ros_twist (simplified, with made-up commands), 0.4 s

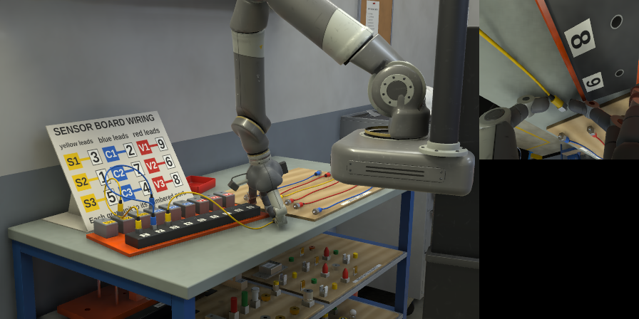R 385 -156 7, -19 -22 -96, 62 -78 5, 31, tips 0 -29 158, 30 125 157, 0 26 159, -30 122 160. Base. Camera -159 1385 506, 38 -90 -20, -92 -39 1

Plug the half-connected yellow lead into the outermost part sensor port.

twist: {linear: {x: 0.000, y: 0.000, z: 0.000}, angular: {x: 0.00, y: 0.00, z: 0.00}}
gripper: {position: 0.021}
thumb: {thumb_x: 0.000, thumb_y: 0.007, thumb_z: 0.000}
index: {index_x: 0.000, index_y: 0.000, index_z: 0.000}
middle: {middle_x: 0.000, middle_y: -0.011, middle_z: -0.001}
ring: {ring_x: 0.000, ring_y: 0.000, ring_z: 0.000}
cmd_vel: {linear: {x: 0.000, y: 0.000}, angular: {z: 0.000}}
